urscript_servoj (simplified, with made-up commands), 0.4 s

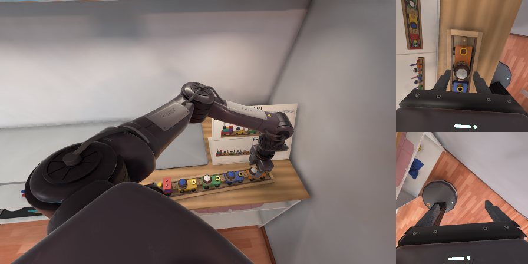R joints 27 122 -29 145 -67 17 133, 264 -362 272, 0 0 -100, 0 -100 0, 110. L joints 81 17 -104 68 -71 -2 104, 540 88 80, 0 0 -100, -62 -79 0, 55. Torso joints 770. Base. Head 42 48. Camera 113 51 719, 49 45 -74, 67 -74 0
right: servoj([0.4732, 2.1271, -0.5099, 2.5229, -1.1772, 0.3017, 2.3144])
right: rq_move(0)
left: servoj([1.4080, 0.2916, -1.8143, 1.1803, -1.2420, -0.0382, 1.8067])
left: rq_move(128)
set_torso([0.770])
set_base([0.000, 0.000, 0.0000])
set_head([0.7401, 0.8377])

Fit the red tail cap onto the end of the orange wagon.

right: servoj([0.4692, 2.1235, -0.5120, 2.5243, -1.1753, 0.2939, 2.3168])
left: servoj([1.4449, 0.4825, -1.8070, 1.4242, -1.2387, -0.0735, 1.8474])
left: rq_move(174)
set_torso([0.772])
set_base([0.000, 0.000, -0.0003])
